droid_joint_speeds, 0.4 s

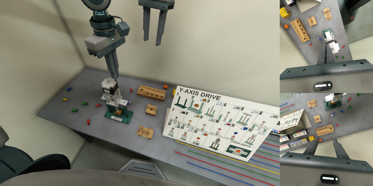R joints 131 3 -120 71 -42 83 89, 625 32 1187, -1 0 -100, 57 82 0, 60. L joints 143 34 -127 124 -54 68 135, 455 169 1105, -1 0 -100, -92 39 0, 3. Torso joints 676. Base. Head 9 50. Camera 132 13 1397, 63 10 -77, 15 -99 0

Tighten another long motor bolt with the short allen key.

[0.00, 0.00, 0.00, 0.00, 0.00, 0.00, 0.00, 0.53, -0.02, 0.00, -0.01, 0.01, -0.02, -0.02, 0.01, 1.00, 0.000, 0.000, 0.000, 0.000, 0.00, 0.00]
